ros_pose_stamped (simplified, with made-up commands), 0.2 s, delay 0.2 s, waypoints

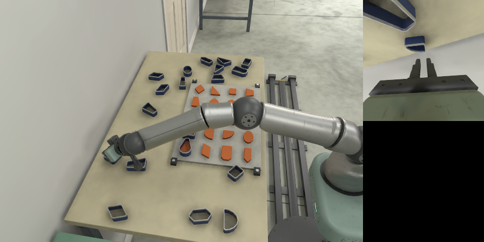R 899 30 72, 69 -31 -65, 43 90 2, 15. Base. Camera 449 691 915, 17 -70 -69, -98 -18 -5
pose: {position: {x: 0.8990, y: 0.0300, z: 0.0719}, orientation: {x: 0.203, y: 0.885, z: -0.083, w: 0.411}}
gripper: {position: 0.0154}
base: {forward: 0.0000, left: 0.0000, turn_left: 0.000}

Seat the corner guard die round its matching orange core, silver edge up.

pose: {position: {x: 0.9111, y: 0.0341, z: 0.0591}, orientation: {x: 0.189, y: 0.877, z: -0.094, w: 0.432}}
